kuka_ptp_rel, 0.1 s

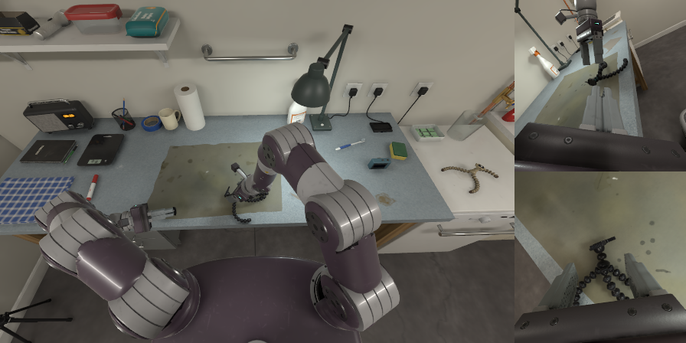R joints -25 41 36 89 132 24 19, 458 76 84, 30 48 -82, 84 -54 -1, 70. L joints 54 69 33 58 -129 -93 152, 363 317 111, 27 -95 -15, -74 -10 -67, 5. Torso joints 900. Camera 16 1 846, 58 -2 -81, -3 -100 0

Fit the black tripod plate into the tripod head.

L: PTP_REL {A1 0.14, A2 0.55, A3 -0.42, A4 -0.51, A5 -0.55, A6 -0.70, A7 0.20}
L: GRIP(0.0)
